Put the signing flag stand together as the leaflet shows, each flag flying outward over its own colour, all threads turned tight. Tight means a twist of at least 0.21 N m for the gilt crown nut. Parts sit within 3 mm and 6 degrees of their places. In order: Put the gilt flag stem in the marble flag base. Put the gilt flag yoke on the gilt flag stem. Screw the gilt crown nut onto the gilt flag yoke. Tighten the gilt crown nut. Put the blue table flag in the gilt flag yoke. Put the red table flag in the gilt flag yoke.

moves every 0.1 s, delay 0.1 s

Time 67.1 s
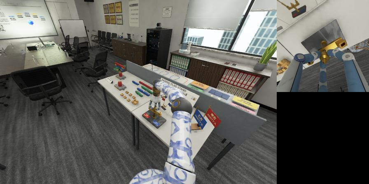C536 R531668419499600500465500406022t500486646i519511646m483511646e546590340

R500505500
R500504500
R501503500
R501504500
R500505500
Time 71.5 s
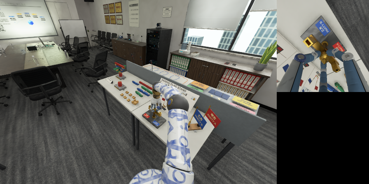C536 R532671417502600501418501558022t500486646i518509646m482513646e540585339

R497498498502558501500
R497498499502558500500
R497498499501558500500
R497498500502558501500
R497498500502558500500t501507497i484496493
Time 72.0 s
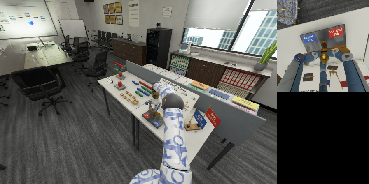C536 R531671417502600499515500599022t500486646i518510646m482512646e534583339

R497498500502558500500
R497498501502558500500
R498498501502558500500
R498498501501558500500t501506497i484495492m515490492e494503502
R499498501501558501500
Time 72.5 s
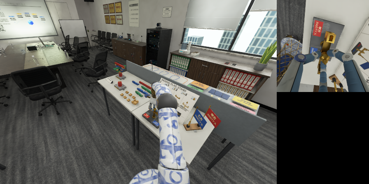C536 R530671418501600499595499531022t500487646i518511646m482513646e527584340

R499498501502557501500t501506497
R499498501502558500500t501506497
R500498501501558500500t501506497
R500498501501558500500t501506497
R500498500501556500500t501506497i483496492
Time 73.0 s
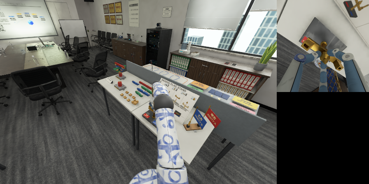C536 R530672419499600499570500429022t500486646i518511646m482512646e523586341

R500498499501547500500
R499498499501536500500
R498498499500520500500
hold
hold
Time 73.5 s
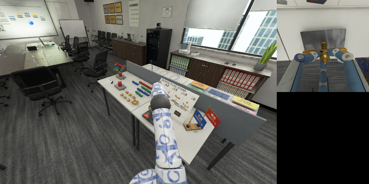C536 R531672420499600500512500401022t500486646i519511646m483511646e520586341

R499498498500492500500t501506498i487496494m510493495
R500498497500484500500t500502499i495499498m503498498
R500496496499475500500t500499500i501500500m500501500
R501494496499466500500i501500500m500502500
R502494497499456500500t500499499i502500500m499503500
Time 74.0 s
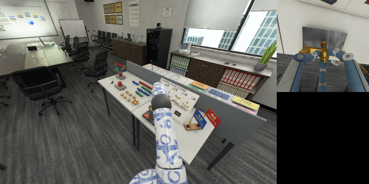C536 R531671419499600500539500408025t500483647i520512647m482511646e521585341

R501496498498449500500t500499499i502501500m498502500
R501498499498445499500t500496499i505503500m495503500
R501499500499445500500t500493499i503502500m496502500
R500499500499445500500t500492499i501501500m498500500e512500499
R500500500499445500500t500496500i499499500
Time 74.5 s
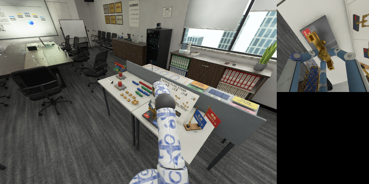C536 R531669418500600499598500482035t500476646i524514647m478514646e525584341

R500500500498445500500t500499500
R500500499498445500500m500499501
R500500500499445500500t500501500
R501500500499445500500
R500500500499446499500
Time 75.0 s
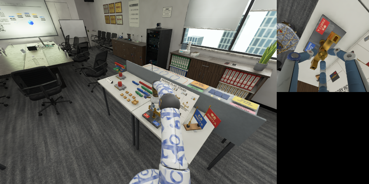C536 R531669418501600499564500576036t500474646i522513647m478513647e530584340

R500500500499446499500
R500500500498445500500
R500500499498445500500
R500500500498446500500e512502499
R500499500498445500500
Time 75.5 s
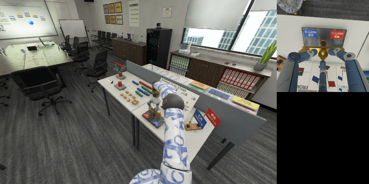C536 R531669418502600500466500594035t500474646i522513647m478513647e534584339

R500500500499445500500
R500501499499446500500
R500500500499445499500
R500500500498445499500
R500500500498445500500
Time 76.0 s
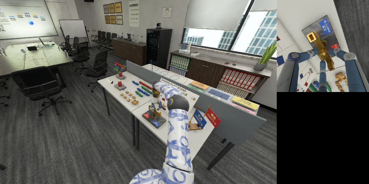C536 R531669418501600502402501518035t500474646i522513647m478513647e540585339

R500500500498445500500e512508500
R500500500499445500500
R500500500499445500500
R500500500499446499500
R500502500498447499500
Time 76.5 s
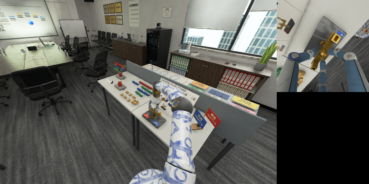C536 R531669418499600501436500424035t500474646i522513647m478513647e545588339

R500503500498454500500
R500503500499465500500
R500502499500481500500
R500500499500494500500
R500500500
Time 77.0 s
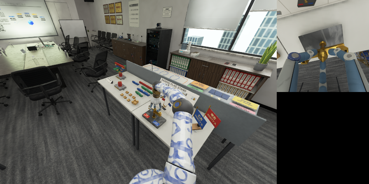C536 R531670418499600500494500400035t500474646i522513647m478513647e547591340

hold
Rt500502500i497499500m503498499
R500499500500502500500t500504500i496498500m505497499
R500499500500504500500i496498500m505497500
R500500500500505500500t500504500i496498500m504498500
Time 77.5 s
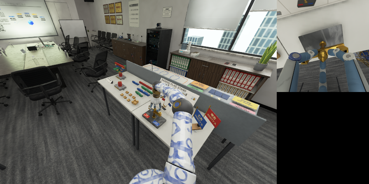C536 R531670418499600500492500400030t500477646i520511647m481511646e547591340

R500500499500506500500t500504500i496498500m504498500
R500500500501509500500t500504500i496498500m500500499
R500500500501513500500t500501500i498499499m502499499
R500500500500521500500t500504498i493496497m507496497
R500500500500530500500t500507496i490494494m511493495
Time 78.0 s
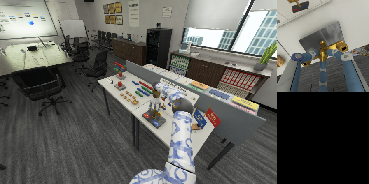C536 R531671418499600500473500404025t500480647i518510647m482511646e547590340

R500499500501542501500i490495495e499497499
R500499500502550500500i489495495
R500499500502554500500t500508497i488495495m511492495
R500499500502555500500t500509497i487494494m512491494
R501499500501555501500t500510496i486494493
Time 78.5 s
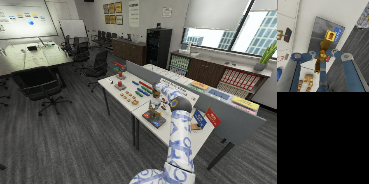C536 R531671418500600501409500459023t500480646i517509646m484510646e544588340

R501499500501555501500m513491493
R500499500501554500500
R500499500501555500500
R500498500501555500500
R500498500502554500500
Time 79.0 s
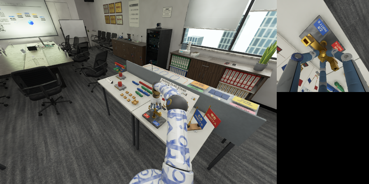C536 R531671418501600500419500558022t500481646i516509646m484509646e539586340

R500499500502554500500e494498500
R500498500501555501500
R501498500501554501500
R500498500501554500500
R500498500501554500500
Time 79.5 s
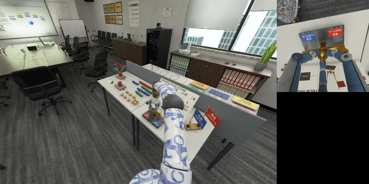C536 R531671418501600500509500600022t500481646i516509646m484509646e535585340

R500498500501554500500
R500498499502555500500
R500498499502555500500
R500498500501554500500
R500498500501554500500
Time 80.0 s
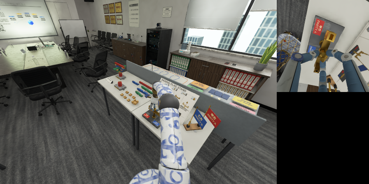C536 R531671418500600499591500543022t500481646i516509646m484509647e529584340

R500498500501555500500
R500498499501555500500
R500498500501555500500
R500498500501555500500
R500498500501555500500e494499499
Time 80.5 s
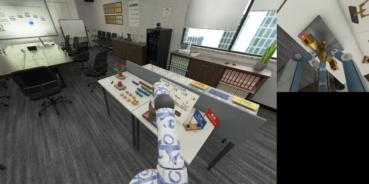C536 R531671418499600499582500443022t500481646i516509646m483509647e524585341

R499498500501553500500
R500498500501545500500
R499498500501535499500
R499498500500520499500
R500498500500506500500
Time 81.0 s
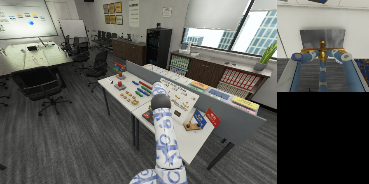C536 R531671418499600500514500401022t500481646i516510646m484510647e520584341

hold
hold
R500498500500493500500t500505498i493497497m507495497
R500498499500484500500t500501500i500499500m501500500
R500497499500475500500t500499500i501500500m499501500
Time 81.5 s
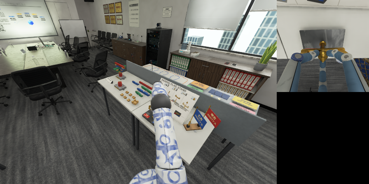C536 R532671418499600500520500402023t500481646i516510646m483509647e520585341

R500496499499467500500t500498500i502500500
R500496499499457499500t500498499i502500499m498502499
R500498499499449499500t500498499i502501499
R500499500499445500500t500497500i503501500m497502500
R500500500499444500500t500498500
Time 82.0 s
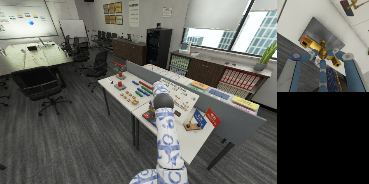C536 R531669418500600499583500444029t500477646i519511646m481511646e523583340

R500500500499444500500i502501500m498501500e512500500
R500499500499444500500t500499500
R501500500499444500500i501501500m499501500
R500500500499444500500
R500500500498444499500
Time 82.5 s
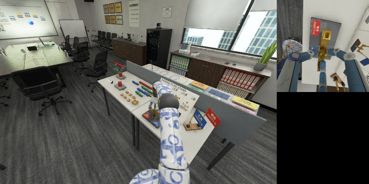C536 R531669418500600500589500546034t500475646i522512646m479512646e529583340

R501500500498445499500
R500500500499444500500
R500500499499444500500
R500500499499444500500
R500500500498445500500e513504500
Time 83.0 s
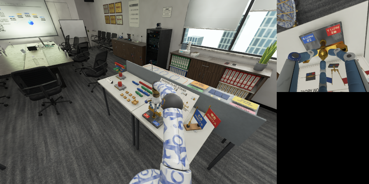C536 R531669418501600500502500600034t500475646i522513646m478513646e533583340

R500500500498445499500
R500500500499445499500
R499500500499444500500
R500500500498444500500
R501500500498445500500
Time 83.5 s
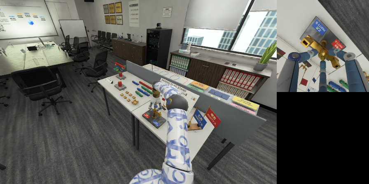C536 R531670418501600501414500551034t500475646i522513646m478513646e539585339

R500500500499444500500
R500499500499444500500
R500500500499444499500e510506500
R500501500499445499500
R500500500498445500500
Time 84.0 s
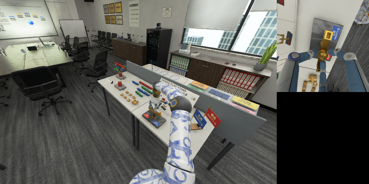C536 R531670418500600501414500449034t500475646i522513646m478513646e544587339

R500500500498444500500
R500502500499446500500
R500503500499454500500
R500503500499465500500
R499502500500481500500
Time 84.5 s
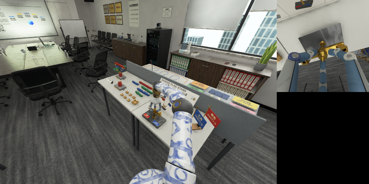C536 R531670418499600500493500400034t500475646i522513646m478513646e547591340

hold
R500500499500499500500
hold
hold
R500499500500502500500t500501500i498499500m502498500
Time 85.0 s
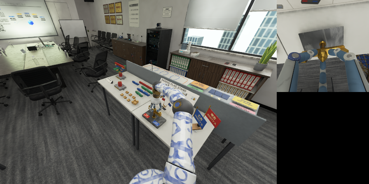C536 R531671418499600500504500400034t500475646i522513646m478513646e548592340

R501499500500504500500t500504500i496498500m504497500
R501500500500505500500e502502500
R500500500501506500500t500504501i496498500m504498500e503501500
R500500500501509500500t500501501i496498500m504498500
R500499500500514500500t500498500i496497500m500500499
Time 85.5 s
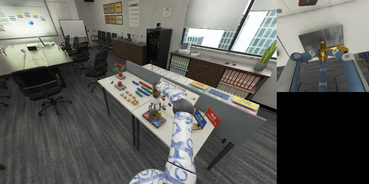C536 R531671418499600500495500400026t500479647i518511647m482511647e548592340

R500499500500522500500i498499500
R500500500501530500500t500506498i495497497m506496497
R500500500502541500500t500510497i491495495m511493496
R500500501502551500500t500513495i486493492m515491493
R500499500501555501500
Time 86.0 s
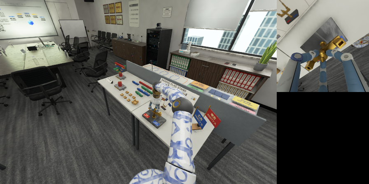C536 R531671418499600501441501419023t500480646i517509646m483511646e547590340

R500499500501556501500t500510496m513490493
R500499500502555500500
R500499500502555500500
R500499500501555501500e493497500
R501499500501556501500
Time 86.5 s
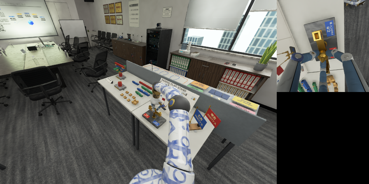C536 R531671418500600502401500512022t500481646i516509646m484511646e542586339

R501499500502556500500
R501499500502556500500
R501499500501556500500
R501498500501555500500
R501499500502556500500
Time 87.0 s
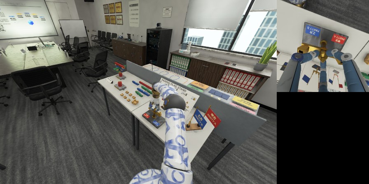C536 R531671418502600501462500593022t500481646i517509646m484511646e536584339

R501499500502556501500
R501498500502556501500e494499501
R501498500501556500500i486495494m514490493
R501499499501556500500
R501498499502555500500
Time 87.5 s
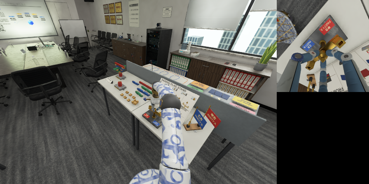C536 R531671418501600499563500578022t500481646i517509646m484511647e531584340

R501498499502556500500
R501499499501556500500
R501499499501555500500
R501499499501555500500
R501499499501556500500
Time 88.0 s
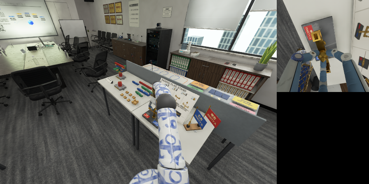C536 R531671418500600499599499483022t500481646i517509646m484510647e526584341

R500499499501555500500
R500499499502555500500
R500499499501554500500e495499499
R500498499501546500500
R500498499501535500500
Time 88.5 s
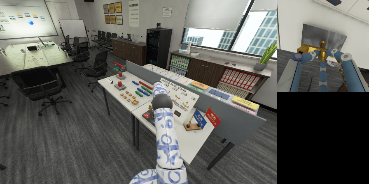C536 R532671418499600499536500407022t500481646i517509646m484510647e522584341

R500499499500520500500
hold
Rt501507497i490498496m510494494
hold
R500498500500499500500t500506498i492499497m508495496
R500498500500493500500t500502499i497499499m503498499
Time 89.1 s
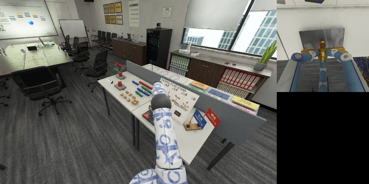C536 R532671418499600500512500401023t500480646i516509647m484510647e521584341

R500498500500485500500t500499500i501500500m500500501
R500497500500475500500m499501500
R500496500500467499500t500498500i502500500
R500497500499457499500t500498499i502501499m499501499
R500498500498448500500t500495499i505502499m496503499
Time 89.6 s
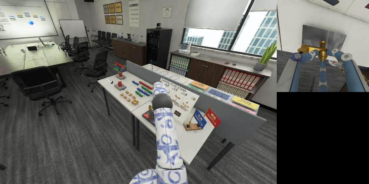C536 R532670418499600500546500411027t500478647i518510647m481511647e522584341

R500499500499445500500t500497500i504502500m496502500
R500500500499444500500i503502500
R500500500499444500500
R500500500499444500500
R500499500499444499500
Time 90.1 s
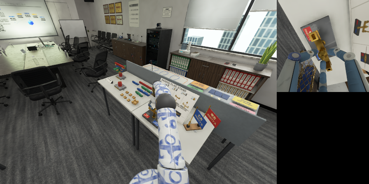C536 R531670419500600499600500494035t500475646i522512646m478513647e526584341

R500500499498444499500
R500500500498444500500e512501499
R500500500498444500500
R501500500499445500500
R500500500499444500500
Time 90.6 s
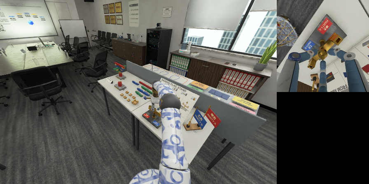C536 R531670418502600499553500585035t500475646i522512646m478513647e531584340

R500500500499444499500
R500500499498445499500
R499500499498444500500
R500500500498444500500e513504499
R500500500499444499500
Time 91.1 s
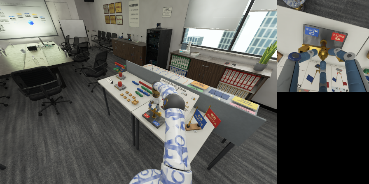C536 R531670418501600501452500588035t500475646i522512646m478513647e536584339

R501500500499444499500
R500500500498444500500
R500500500498444500500
R500500500498444499500
R500500499499444499500
